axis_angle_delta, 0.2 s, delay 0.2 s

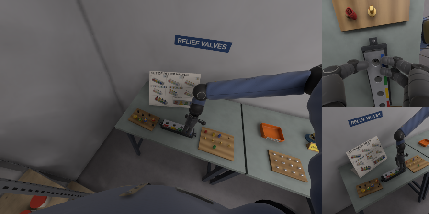R 589 -146 49, 1 0 -100, -90 43 -1, 27, tips 0 -27 159, 15 23 160, -15 22 160. Base. Camera 134 3 830, 63 8 -77, 12 -99 0

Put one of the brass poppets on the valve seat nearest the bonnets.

position: 0.0 0.0 3.0; gripper: 2.4; thumb: 0.0 0.3 0.0; index: 0.0 -0.1 0.0; middle: 0.0 0.0 0.0
base: 0.0 0.0 0.0
